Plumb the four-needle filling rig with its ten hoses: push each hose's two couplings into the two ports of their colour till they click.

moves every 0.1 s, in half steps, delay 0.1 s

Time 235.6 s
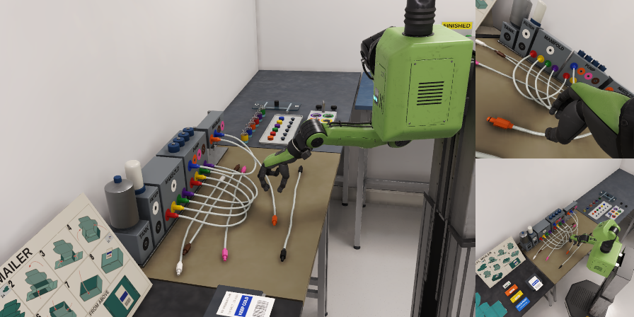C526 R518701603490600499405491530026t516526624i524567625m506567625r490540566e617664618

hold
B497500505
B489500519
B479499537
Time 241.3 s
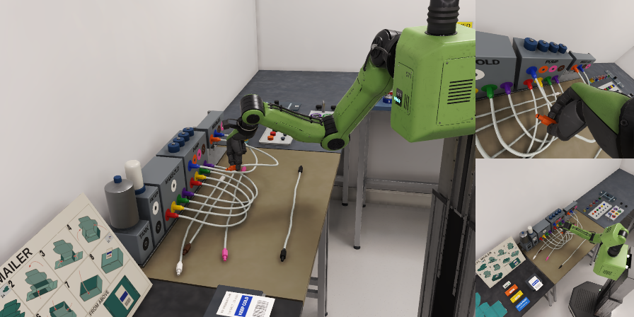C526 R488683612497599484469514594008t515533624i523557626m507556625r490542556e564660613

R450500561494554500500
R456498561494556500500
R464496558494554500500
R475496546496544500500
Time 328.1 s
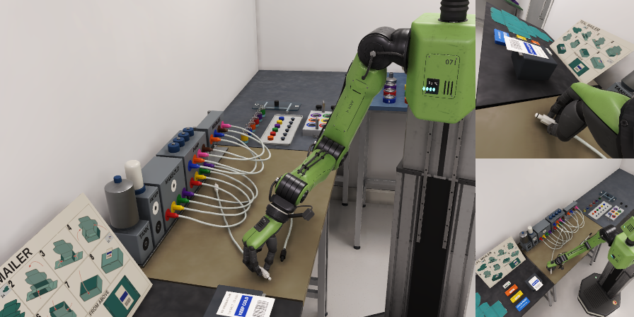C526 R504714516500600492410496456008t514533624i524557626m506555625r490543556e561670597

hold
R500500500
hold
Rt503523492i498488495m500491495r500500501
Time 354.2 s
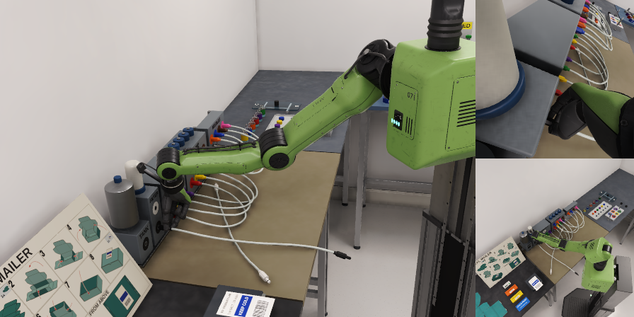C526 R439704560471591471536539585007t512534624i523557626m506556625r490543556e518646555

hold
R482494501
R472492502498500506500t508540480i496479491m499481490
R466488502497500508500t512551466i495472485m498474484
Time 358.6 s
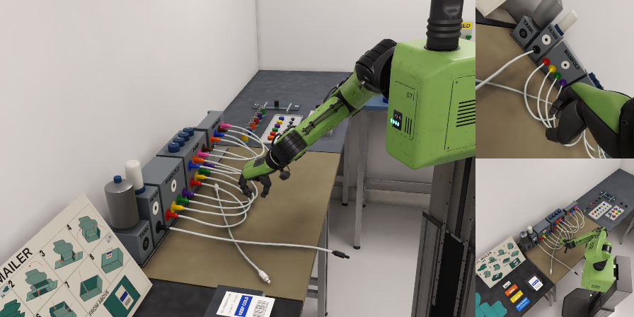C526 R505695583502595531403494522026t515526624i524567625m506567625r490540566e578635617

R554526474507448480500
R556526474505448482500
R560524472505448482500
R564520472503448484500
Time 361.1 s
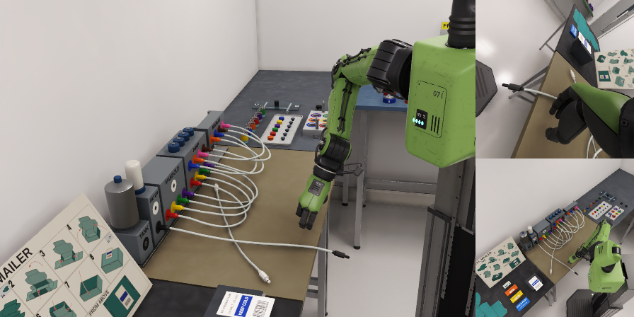C526 R542705559485593534448522417026t515526624i524567625m506567625r490540566e580617624

B458498570
B458498573
B460498572
B463498567
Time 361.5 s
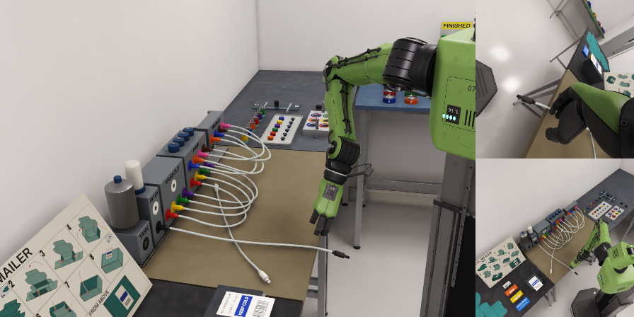C526 R550705550478593530467522408026t515526624i524567625m506567625r490540566e572618623

B466499562
B470499553
B476500543
B483500531
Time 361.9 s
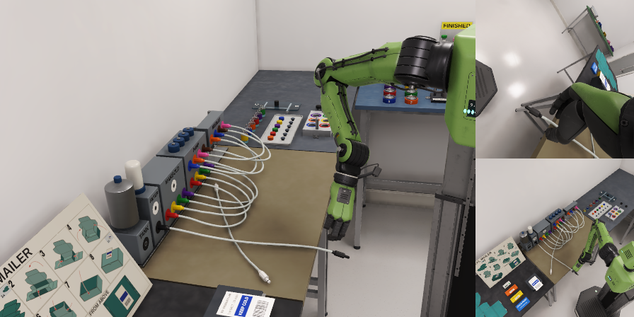C526 R557705544473593525484522404026t515526624i524567625m506567625r490540566e566618619

B490500519
hold
hold
R501526492490498499500t500501500m500499500 B500500500
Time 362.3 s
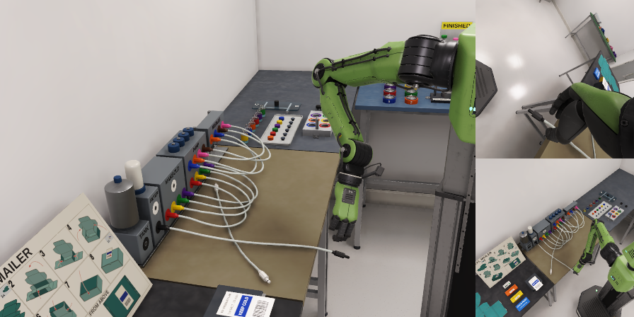C526 R559705544472593524488522403026t515526624i524567625m506567625r490540566e564618618

R503550488478496499500t500503500i500499500
R505558492476496500500t501510498i500496499m500496499r500500498
R502550494480498503500t500503499i500499500m500499500r500500499
R494542494486500503500t500497501m500501501r500500501
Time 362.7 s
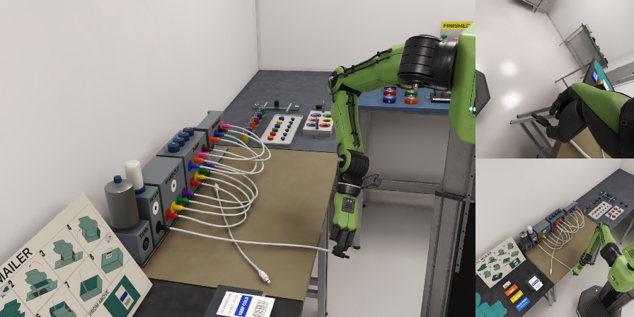C526 R559715542472595511491509401018t515532623i524565625m506565624r490540565e576625622

R490534497492500503500m500502501r500500501
R494520500t500497501
hold
R500500500500502500500
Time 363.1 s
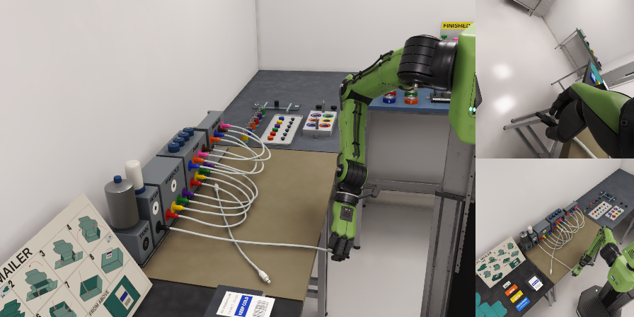C526 R558721541470595506490503401023t515528625i524566625m506566625r490540566e585632621

Rt500506500i500497501m500495500
R500500498500500500500
Rt500506500i500495500m500494500
Rt500505500i500493500m500494500
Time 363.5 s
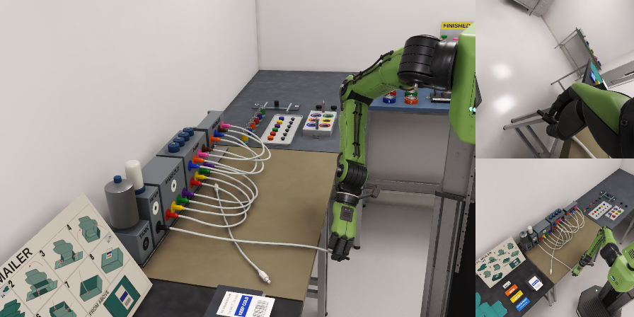C526 R558721541470595506490503401015t515533625i524563626m506562626r490540566e585632621

Ri500493500m500494500
Rt500500499i500499499m500494499
Rt501505498i499496498m500499499
Rt501514496i499493498m500497498r500500499
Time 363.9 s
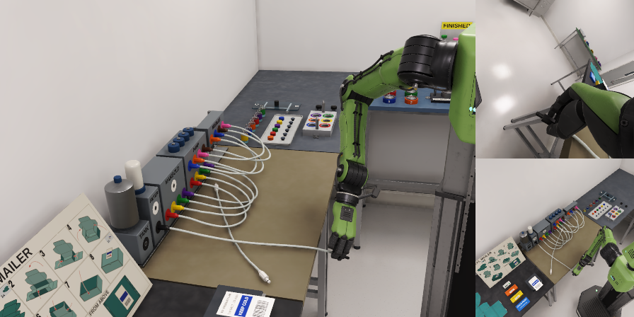C526 R558721541470595506490503401011t515532625i524560626m506556626r490540566e585632621

Rt502521493i498490497m499494496r500500497
Rt503524491i498487495m499490495
Rr500500497
Ri498487496r500500497
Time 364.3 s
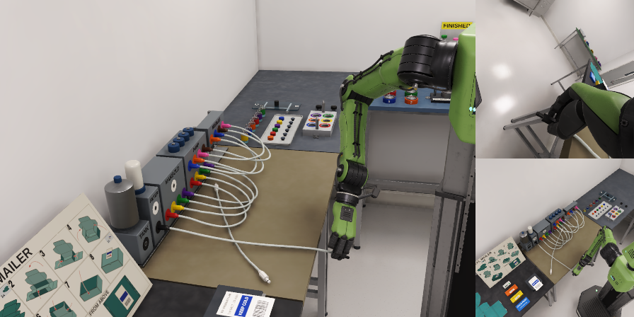C526 R558721541470595506490503401008t514535624i524558626m506557625r490540563e585632621

Ri497488496
Rr500500497
hold
Rr500501497
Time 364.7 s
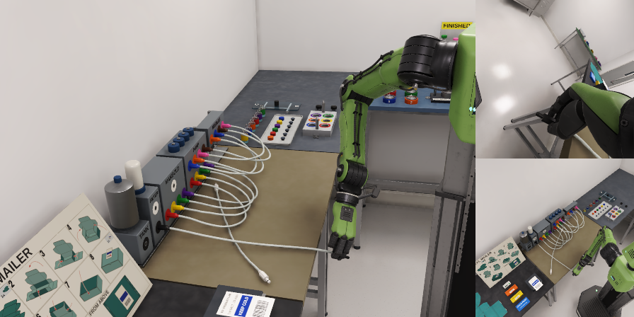C526 R558721541470595506490503401008t514535624i524558626m506557625r490540559e585632621

hold
hold
Rr500501499
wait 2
R484468495508508497500r500501499
R467440490517520493500
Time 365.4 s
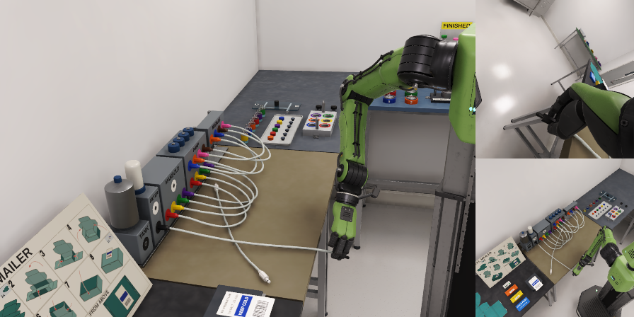C526 R558721541470595506490503401008t514535624i524558626m506557625r490542557e585632621

R445436484514536495500
R429448483508550501500
R425458483502558506500
R429468485495560508500
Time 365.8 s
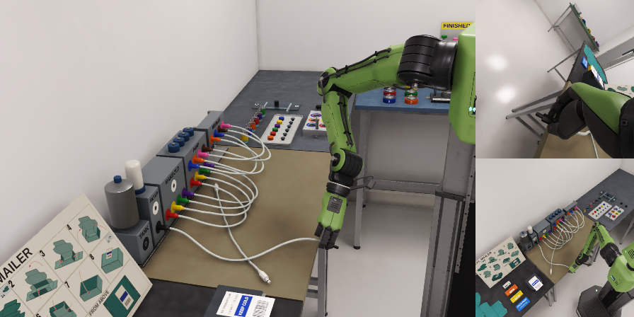C526 R547709539476595521467512406008t514535624i524558626m506557625r490543556e566624617

R431474485491558509500
R429478485487556509500
R431480485485556507500
R435480486483556507500
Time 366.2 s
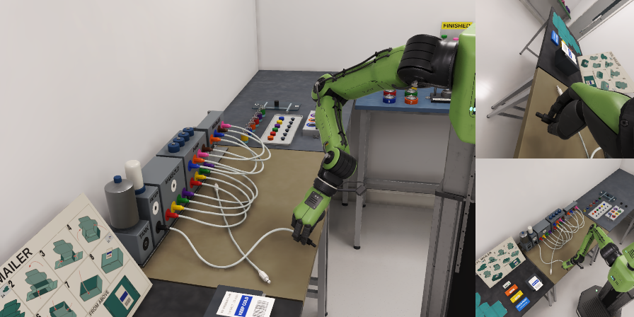C526 R533703536481595524430504429008t514535624i524558626m506557625r490543556e563629612

R439480488483556507500
R441480488481554507500
R441480490480554507500
R443480490480554507500
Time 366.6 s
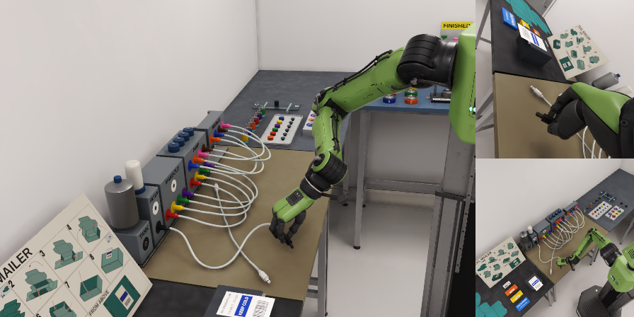C526 R520699533485597519407493463008t514535624i524558626m506557625r490543556e563638606

R446482492480554507500
R450484493478554506500
R452486493478552506500
R455486491478552506500
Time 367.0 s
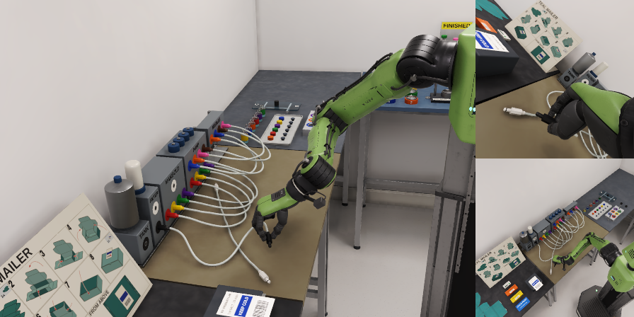C526 R509696531487599508401487504008t514535624i524558626m506557625r490543556e562645598

R457488489476552504500
R461490487476554504500
R463494485476552502500
R465496484476552502500
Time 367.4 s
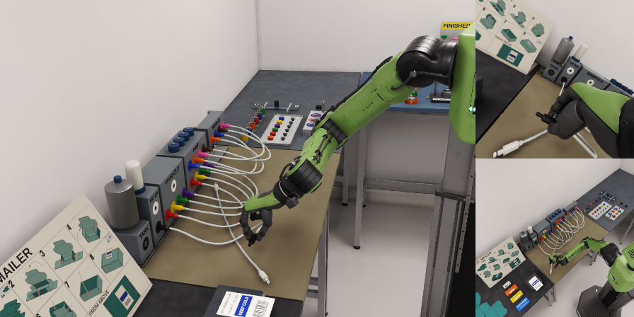C526 R500694528485599496411488544008t514535624i524558626m506557625r490543556e560651587

R469498480476552502500
R474498474476552500500
R476498470476554498500
R480498465478554499500
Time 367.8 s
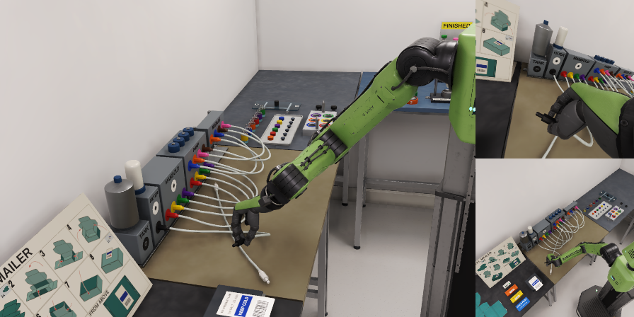C526 R493694523480597485434498575008t514535624i524558626m506557625r490543556e558656574

R485496459478554497500
R489494455480552497500
R495492460482544497500
R498492466488532497500
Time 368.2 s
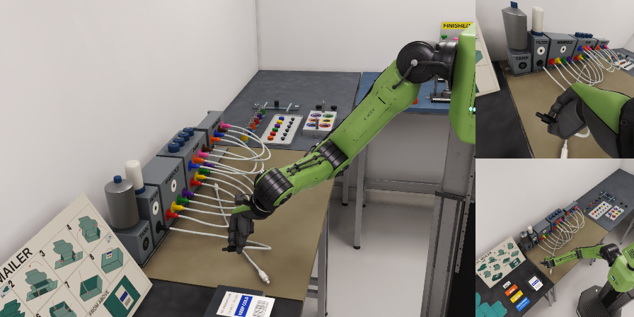C526 R489693514475594478469514594008t514535624i524558626m506557625r490543556e555658558

R499494482494518498500
R500498494
hold
hold
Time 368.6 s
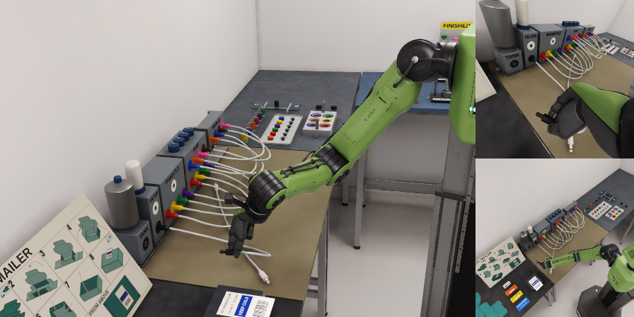C526 R489692509473593476485520597008t514535624i524558626m506557625r490543556e553657550

B503500497
B513500488
B526499474
B540499460
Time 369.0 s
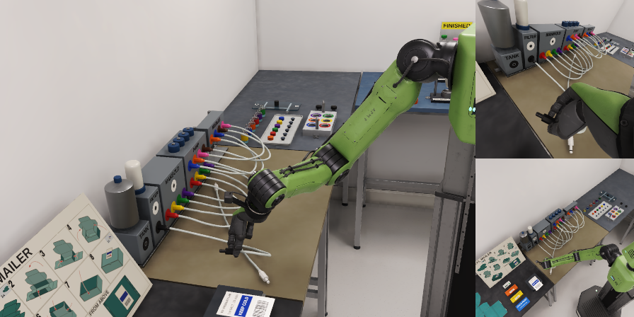C526 R488692511473593476485520597008t514535624i524558626m506557625r490543556e552657550

R494504496 B551498451
B559497444
R498502500 B562497439
B562497439
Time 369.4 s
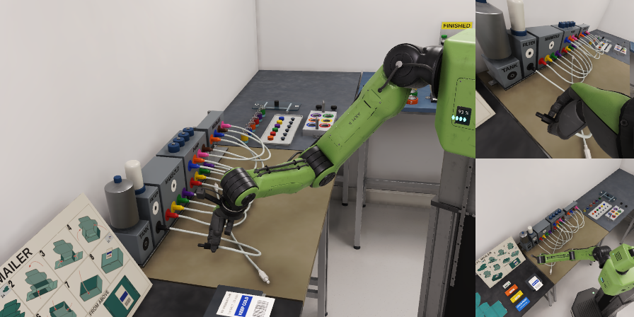C526 R472692518470593481499520598008t514535624i524558626m506557625r490543556e542657548

B559497441
B553497447
B544498457
B532499470
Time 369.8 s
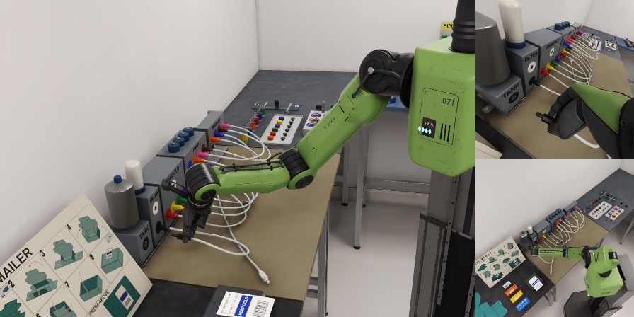C526 R455692530467594486516520597008t514535624i524558626m506557625r490543556e529657548

R504496502 B518499483
R504496500
hold
hold
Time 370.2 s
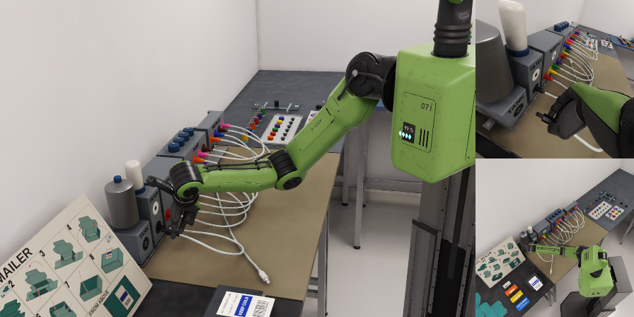C526 R449692534467594488522520596008t514535624i524558626m506557625r490543556e524657548

hold
hold
hold
hold
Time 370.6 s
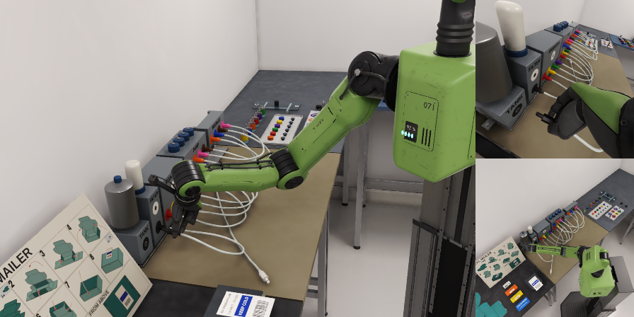C526 R449692534466593488522520596008t514535624i524558626m506557625r490543556e525657548

hold
R486514505498502494500
R469530510499506486500
R459540509497508480500
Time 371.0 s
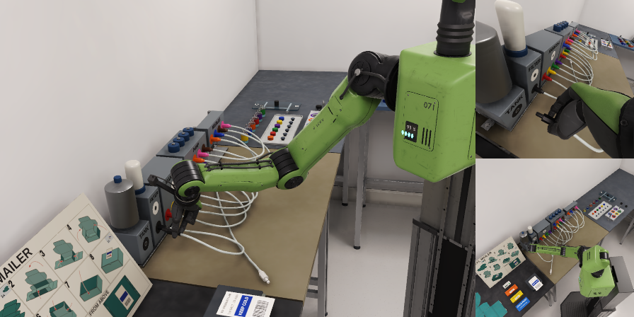C526 R449693535468594488523520595008t514535624i524558626m506557625r490543556e524656547

R461544511496508478500
R467540510493506480500
R471532510493504483500
R473518510495502492500
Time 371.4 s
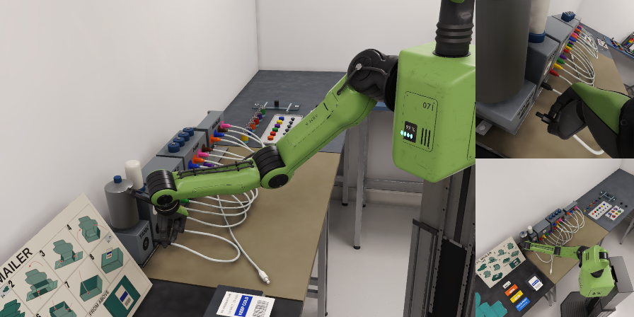C526 R441702537482597486531519593008t514535624i524558626m506557625r490543556e514650538

R475508510496502498500
R477502508496500502500
R483498507
R492498503
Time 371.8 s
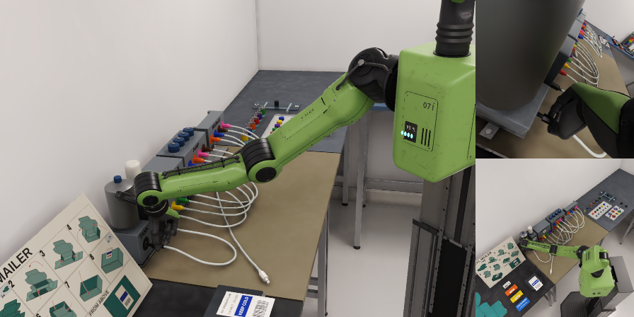C526 R435705539486597482533522592008t514535624i524558626m506557625r490543556e507643534

hold
hold
R506500496502500500500
R521498491504500500500
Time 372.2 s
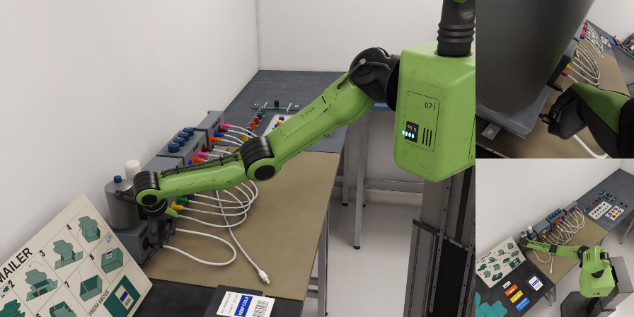C526 R435705539486597482532522592008t513535624i523558626m506557625r490543556e507642534

R533500490506500498500
R533500492
R520498495
R506500496500500500500
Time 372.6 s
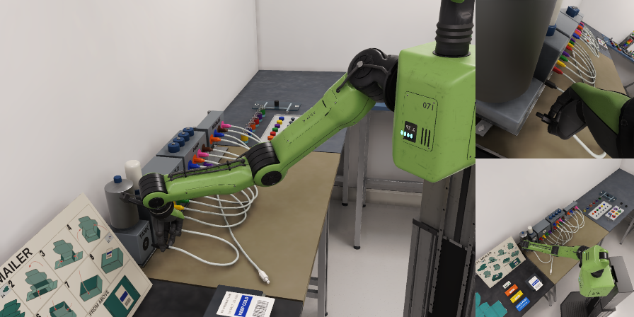C526 R440705537486598485533519593008t514535624i524558626m506557625r490543556e511648536

hold
hold
R488498505500500504500
R477498508497498508500
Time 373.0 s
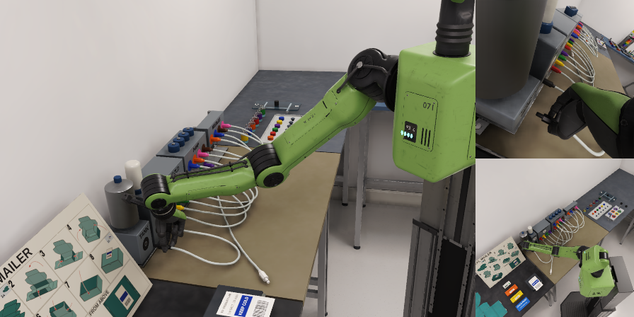C526 R441705537486598485533519593008t514535624i524558626m506557625r490543556e512648536

R475498508497498508500
R480500507498498506500
R481500507
R486498505
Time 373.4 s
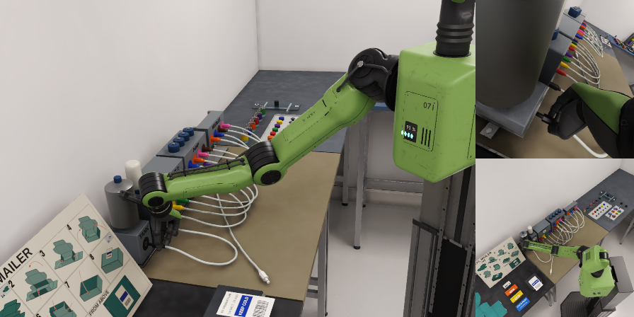C526 R436705538482597484531521593008t514535624i524558626m506557625r490543556e510646536

R492498501
R496500500500500502500
hold
hold
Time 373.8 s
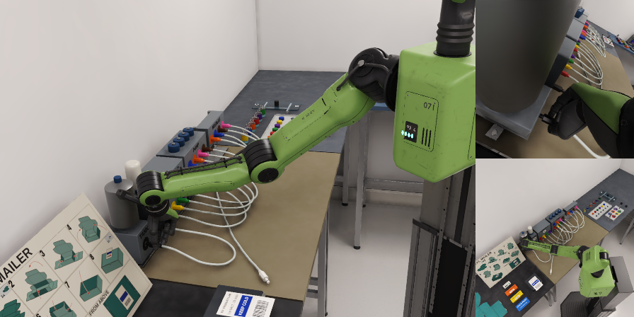C526 R434705539481597483530522593008t513535624i524558626m506557625r490543556e509645536

R490496501
R484494501498502502500
R484494501
hold
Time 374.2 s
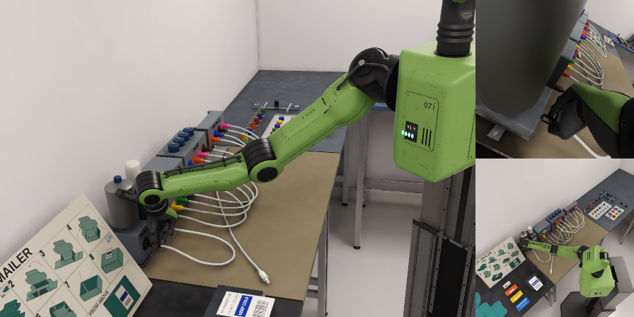C526 R433704539480596482531523592008t513535624i524559626m506557625r490543556e508644535

hold
R484496501498498504500
R474494500495498508500t506535483i497481492m499484492r500500501
R466492502495500510500t510549469i495472486m498477486
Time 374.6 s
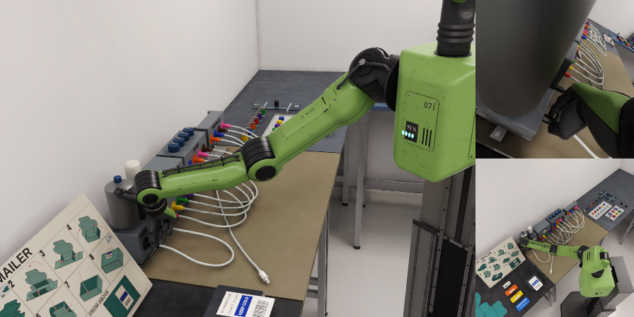C526 R433704539480596482531524592008t513535624i523559626m506557625r490543556e507643535

R460490501495498510500t511551466i494471485m498475485
R464492498m498475484
R466492498497498510500t511550465i494470484r500500499
Rt512550465m499474484
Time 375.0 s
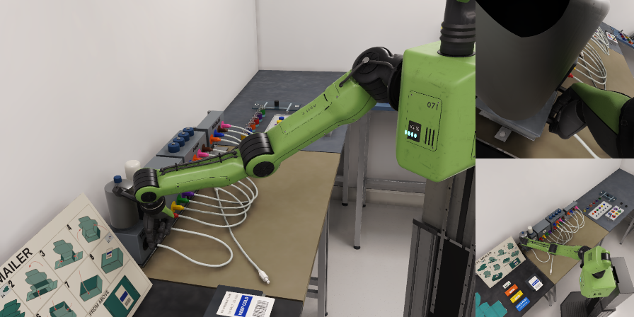C526 R431704540479596480531526591006t512537624i524559626m506557625r490543557e505640533

R468492498
R470492498498496506500t512550467
R486496499500498502500t509539478i496478489m500482489r500499502
R500498500502498498500t505512495i499495497m501497497r500499505
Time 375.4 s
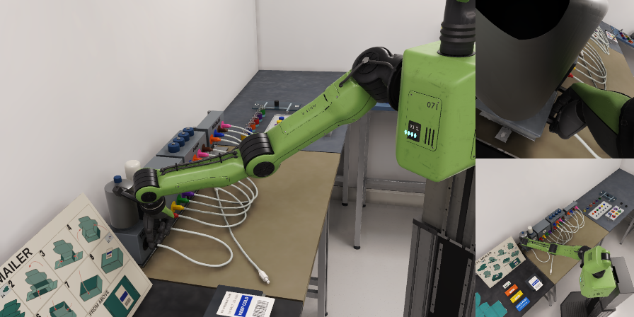C526 R431704540478595480531526591006t511537624i524559626m505557625r490543556e505640533

R502500502502498496500t503492500i500507499m501509500r500500507
Rt503489501i500508500m501510501r500500507
R502498502t503488501i500507500m501510501r500499505
R504494502t501494501i500503500m500504501r500498503
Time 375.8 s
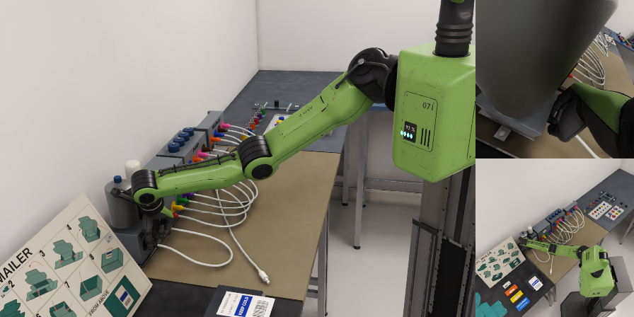C526 R431704539481596481531524592018t514531624i524565625m506564625r490542563e506641534

R506476506504500500500t500499500
R513456509506500498500i500499500m500499500
R532440506510496499500
R546434501512488499500
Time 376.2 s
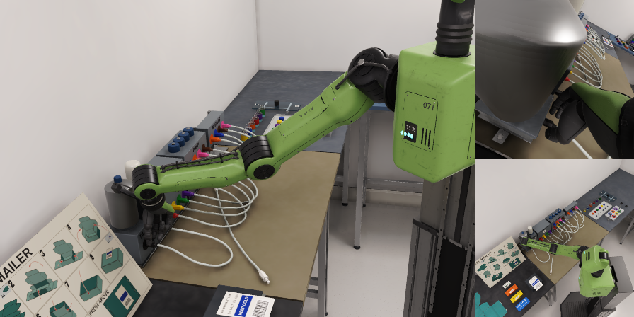C526 R432699541481597483531522593027t515526624i524568625m506568626r490540566e507643536

R550450497512468497500
R546470495512452495500
R541484493510444495500
R537488488510442495500
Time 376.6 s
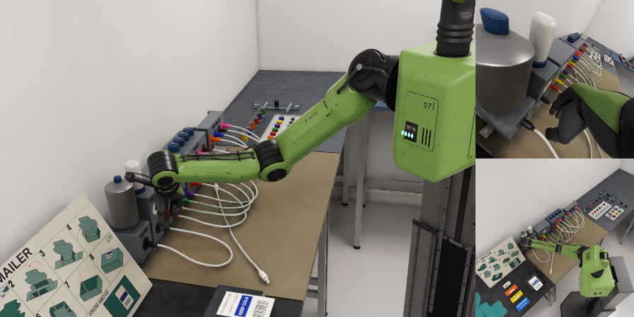C526 R442689541485598489511513599027t515526624i524567625m507568625r490540566e516650546

R539490487511442493500
R541490483513442493500
R544492475511444491500
R542496467509444491500
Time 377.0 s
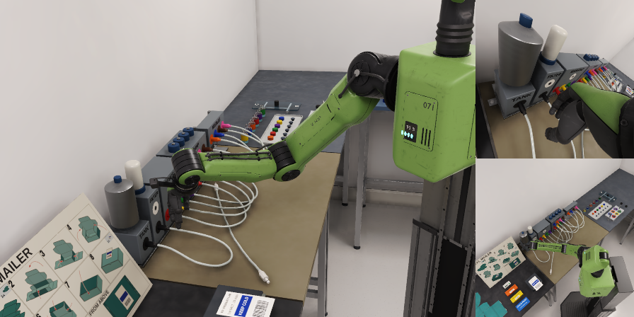C526 R451686539493600493469505595027t515526624i524567625m507568625r490540566e525654554

R541500459509442491500
R539504453507442490500
R534506442505444490500
R529510434503442492500
